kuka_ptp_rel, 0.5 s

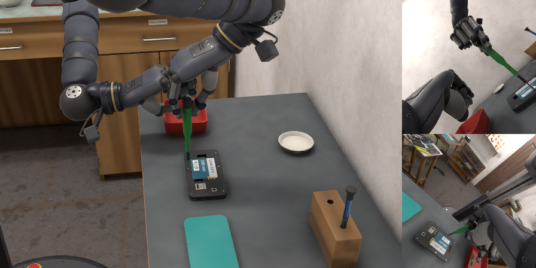R joints 73 16 -102 69 110 -97 -146, 433 -90 1015, -10 10 -99, -96 -28 7, 0, tips 13 38 124, 17 62 125, 7 45 62, -10 43 56, -21 39 53. L joints 14 13 -86 79 -81 -91 104, 426 25 961, 84 21 -49, -51 5 -86, 0, tips 21 -44 81, 17 -48 124, 6 -44 74, -10 -40 66, -23 -38 60. Torso joints 920. Base. Camera 509 -868 1489, -6 83 -56, 100 7 -1

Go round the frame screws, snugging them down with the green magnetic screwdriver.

R: PTP_REL {A1 -0.14, A2 2.82, A3 0.72, A4 1.28, A5 3.40, A6 4.16, A7 6.82}
L: PTP_REL {A1 -0.01, A2 0.14, A3 0.00, A4 0.19, A5 0.00, A6 -0.01, A7 0.00}
